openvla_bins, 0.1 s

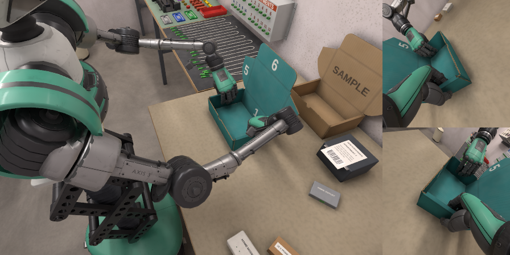R 230 49 817, 6 69 72, -32 -67 67, 5, tips 16 37 124, 21 57 126, 4 58 125, -13 61 121, -27 60 109. L 133 -117 947, 15 56 82, -42 -71 57, 7, tips 16 -36 124, 21 -56 126, 3 -59 125, -13 -62 121, -28 -66 109. Base. Camera 693, -4 -65 -76

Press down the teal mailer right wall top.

128 128 128 128 128 128 19 128 128 128 128 128 128 128 129 128 128 129 128 128 129 128 128 128 128 128 128 128 23 128 128 128 128 128 128 128 127 128 128 127 128 128 128 128 128 128 128
